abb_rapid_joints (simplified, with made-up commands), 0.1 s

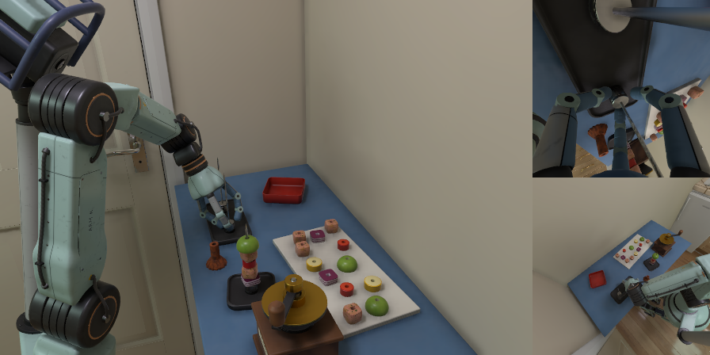R joints -41 -6 119 -40 64 112, 350 127 33, 29 -35 -89, 56 -69 46, 32, tips 0 -25 146, 20 12 147, -22 10 147. Torso joints 84. Base. Camera -15 -738 605, 43 79 -44, 86 -51 -5
MoveAbsJ [-40.7,-6.0,119.5,-40.4,63.8,112.0], v10, fine, tool0;
g_MoveTo 32.2;
Set_thumb [0.0,-24.7,145.8];
Set_index [20.2,12.3,146.5];
Set_middle [-21.6,10.1,147.2];
Set_torso [84.2];
Set_base [0.0,0.0,0.0];

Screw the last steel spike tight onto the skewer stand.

MoveAbsJ [-40.6,-8.3,122.1,-41.7,60.5,106.6], v150, fine, tool0;
g_MoveTo 32.6;
Set_thumb [0.0,-24.4,145.9];
Set_index [19.7,12.2,146.4];
Set_middle [-20.9,10.0,147.0];
